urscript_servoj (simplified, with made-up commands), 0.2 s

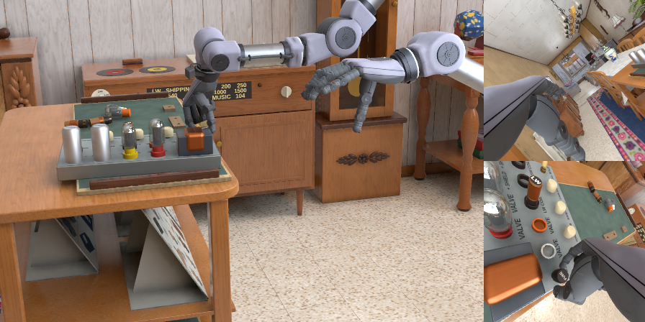R joints 38 -6 53 -22 -86 61, 604 -255 83, -24 24 -94, 49 -81 -33, 20, tips 15 23 124, 23 71 125, 5 44 74, -11 40 66, -27 37 59. L joints -17 3 135 0 -45 0, 455 282 250, 59 4 -80, -80 5 -59, 96, tips 15 12 123, 26 -105 124, 5 -106 125, -16 -106 122, -40 -102 103. Torso joints 609. Base. Camera 902 1504 573, -21 -93 -31, -97 23 -2
right: servoj([0.6619, -0.1010, 0.9171, -0.3819, -1.4947, 1.0597])
right: rq_move(203)
right: set_thumb([0.015, 0.023, 0.124])
right: set_index([0.023, 0.071, 0.125])
right: set_middle([0.005, 0.044, 0.074])
right: set_ring([-0.011, 0.040, 0.066])
right: set_little([-0.027, 0.037, 0.059])
left: servoj([-0.2998, 0.0606, 2.3590, -0.0012, -0.7778, -0.0014])
left: rq_move(0)
left: set_thumb([0.015, 0.012, 0.123])
left: set_index([0.026, -0.105, 0.124])
left: set_middle([0.005, -0.106, 0.125])
left: set_ring([-0.016, -0.106, 0.122])
left: set_little([-0.040, -0.102, 0.103])
set_torso([0.609])
set_base([0.000, 0.000, 0.0000])

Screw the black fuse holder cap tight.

right: servoj([0.6233, -0.0840, 1.0001, -0.2941, -1.4059, 0.5695])
right: set_thumb([0.015, 0.022, 0.124])
right: set_index([0.022, 0.070, 0.125])
right: set_middle([0.005, 0.043, 0.074])
right: set_ring([-0.011, 0.040, 0.065])
right: set_little([-0.027, 0.038, 0.059])
left: servoj([-0.2999, 0.0602, 2.3587, -0.0017, -0.7770, -0.0018])
